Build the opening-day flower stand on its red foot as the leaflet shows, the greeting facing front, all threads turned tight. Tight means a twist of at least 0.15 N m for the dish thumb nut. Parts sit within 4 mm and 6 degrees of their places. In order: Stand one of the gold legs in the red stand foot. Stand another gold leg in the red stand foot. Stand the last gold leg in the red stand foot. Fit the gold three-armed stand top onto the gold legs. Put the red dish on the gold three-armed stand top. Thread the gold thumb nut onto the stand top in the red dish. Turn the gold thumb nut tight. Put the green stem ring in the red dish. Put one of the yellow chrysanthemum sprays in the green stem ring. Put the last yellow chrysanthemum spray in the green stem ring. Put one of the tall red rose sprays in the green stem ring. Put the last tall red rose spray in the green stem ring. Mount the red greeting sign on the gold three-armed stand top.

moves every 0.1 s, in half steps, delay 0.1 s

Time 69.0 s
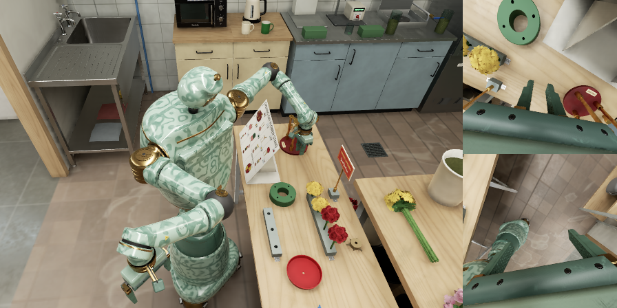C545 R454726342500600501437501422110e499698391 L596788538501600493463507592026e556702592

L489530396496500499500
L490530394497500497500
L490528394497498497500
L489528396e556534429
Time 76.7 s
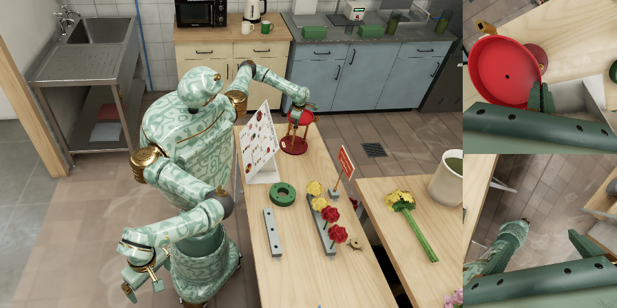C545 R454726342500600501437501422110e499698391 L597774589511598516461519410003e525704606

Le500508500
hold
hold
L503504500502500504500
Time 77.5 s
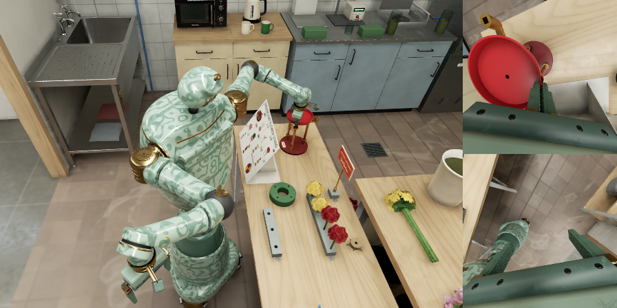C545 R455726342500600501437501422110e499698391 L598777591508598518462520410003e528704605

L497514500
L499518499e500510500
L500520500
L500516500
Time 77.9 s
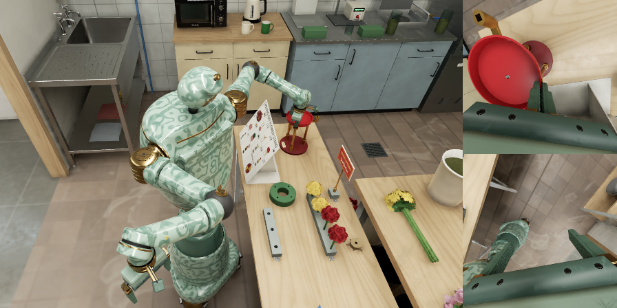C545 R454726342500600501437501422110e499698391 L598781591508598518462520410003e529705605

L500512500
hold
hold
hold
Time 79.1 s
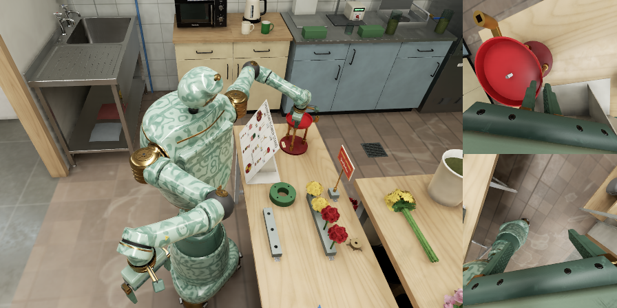C545 R454726342500600501437501422110e499698391 L599774588507598517466518408036e529703605

L528450445494480500500
L527466446494482500500
L519482461496488499500
L508494483499494499500
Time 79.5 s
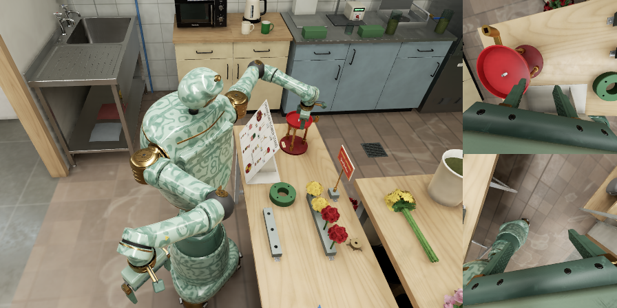C545 R455726342500600501437501422110e499698391 L604768578505599514477515404054e536702603

hold
hold
hold
B499501500
B497504501
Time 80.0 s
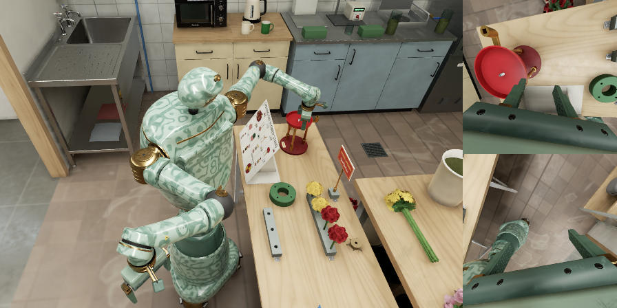C545 R454726342500600501437501422110e499698391 L604768578505599514477515404054e537702603

B494508503
B491511505
B488515507
B485519508
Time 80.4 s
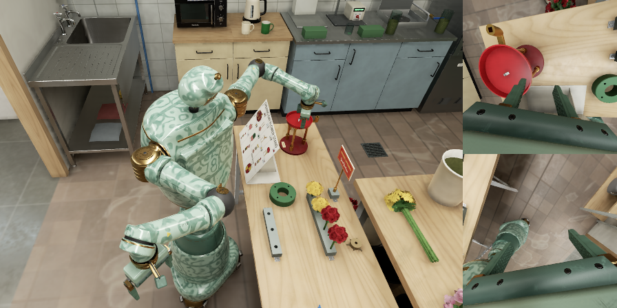C545 R456726347500600501438501421110e500698398 L603768584505599515478515404054e535702610

B482523509
L500500503 B479525510
B477528512
B476530513
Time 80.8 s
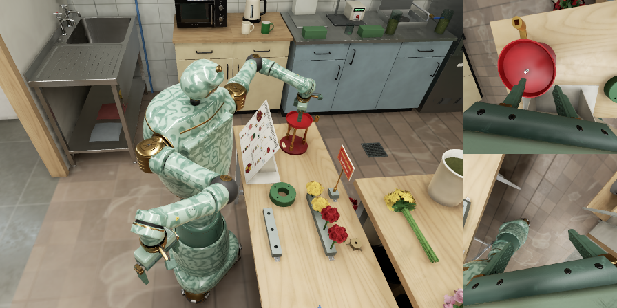C545 R460726360500600501440501420110e503698413 L600768602505599515481515403054e531702626

B475531513
B473533513
B473534514
B473534514
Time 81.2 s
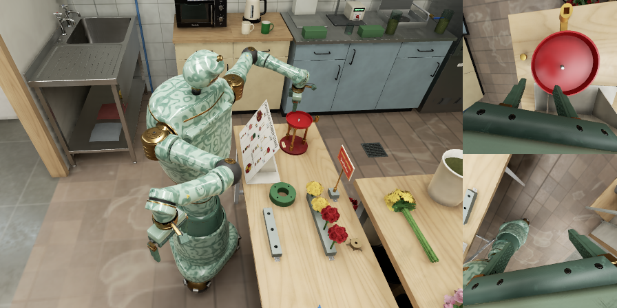C545 R466726380500600501444501417110e506698433 L594768628504599515486515402054e525702647

B473533514
B473533514
B474532514
B475530513
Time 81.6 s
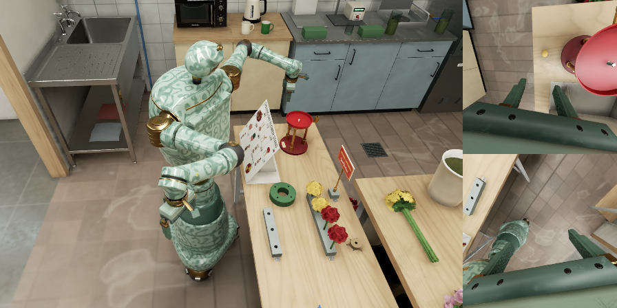C545 R470726397500600501447501415110e508698453 L589768649504599515489515402054e518702668

B477528511
B480525510
B482522509
B485519508
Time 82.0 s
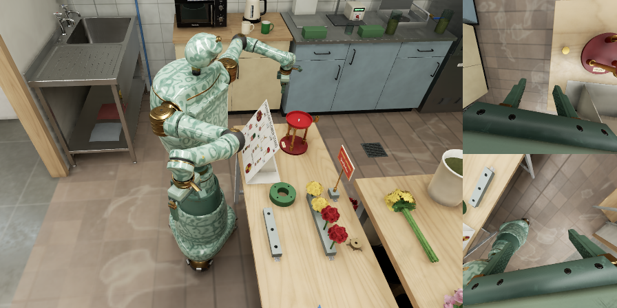C545 R473726414500600501451501413110e508698469 L582768670503599515493515401054e512702684

B487516507
B490513505
B493508503
B497504502
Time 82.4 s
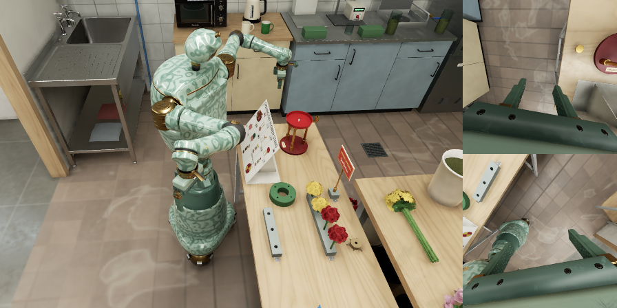C545 R474726421500600501452501412110e509698477 L579768679503599515494515401054e509702692

hold
hold
hold
hold
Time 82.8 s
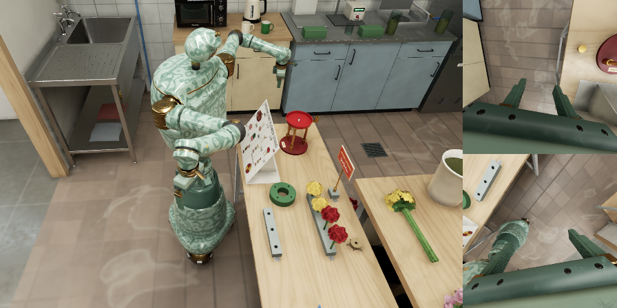C545 R474726421500600501452501412110e509698477 L579768680503599515495515401054e509702692

hold
hold
L503502497
L512520484499494499500
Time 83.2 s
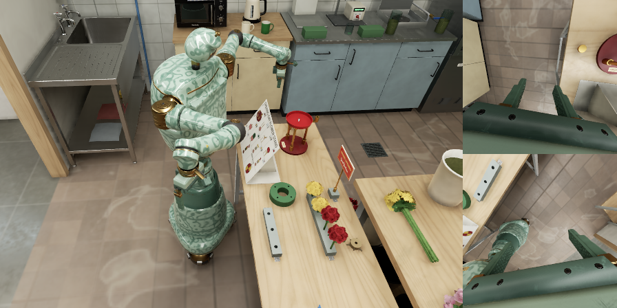C545 R474726421500600501452501412110e509698477 L579768680503599515495515401054e509702692

L522542469496488499500
L530560457496482499500
L537568450496480499500
L540570447494480497500
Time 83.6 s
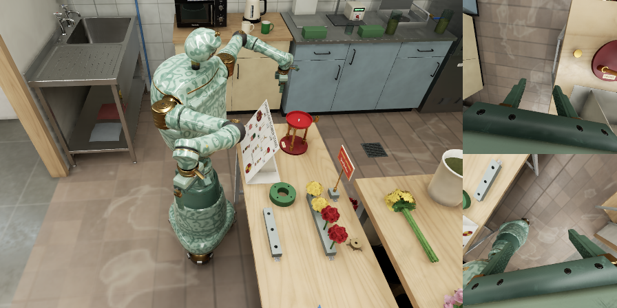C545 R474726421500600501452501412110e509698477 L586780671502599512507512401054e520703689

L540570447493480496500
L540570447493480496500
L538572448494480497500
L538572451494480497500
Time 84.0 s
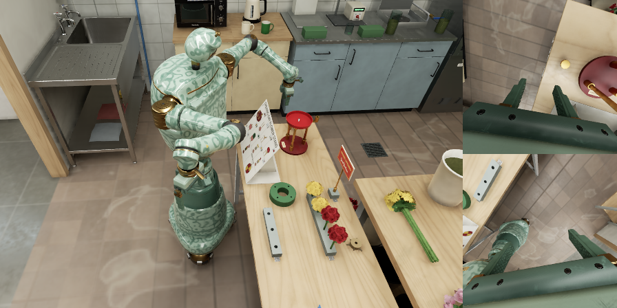C545 R474726421500600501452501412110e509698477 L593794661501600508520507402054e536707682

L537574453494480497500
L534578456493478496500
L529578462494480495500
L521568473496484496500e541528457
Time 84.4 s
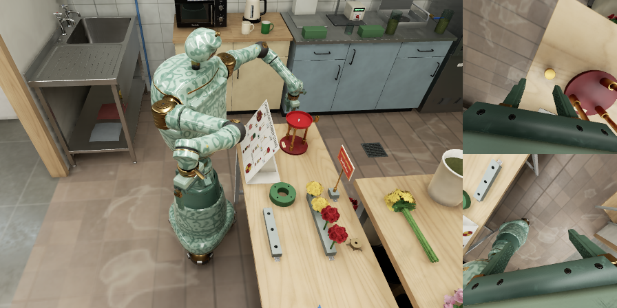C545 R474726421500600501452501412110e509698477 L601811650502600503535503407054e549713672

L511552485497488497500e529520467
L505528494497494497500
L501508499499498499500
hold
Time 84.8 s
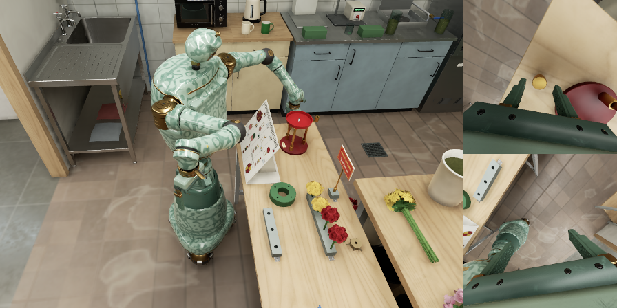C545 R474726421500600501452501412110e509698477 L603821647503600501542500409054e552716667

hold
L499516501
L500534503
L500538503
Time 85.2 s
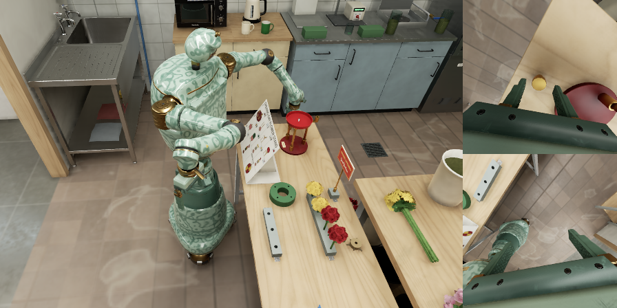C545 R474726421500600501452501412110e509698477 L603823647503600501542500409054e554718665

L499532501
L499520501
hold
hold
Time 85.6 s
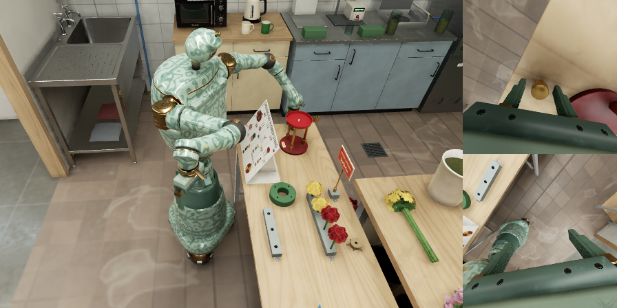C545 R474726421500600501452501412110e509698477 L603830648503600501542500409054e555721663

hold
L499498499500500500460
L499498499500500500460
L500500500500500500460
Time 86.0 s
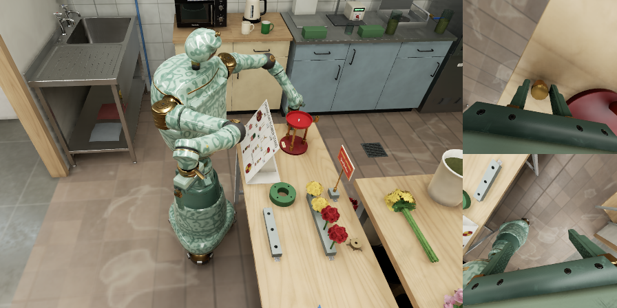C545 R474726421500600501452501412110e509698477 L603829647503600501542500409030e555721663

hold
L499484507
L498454517
L498426523500498500500
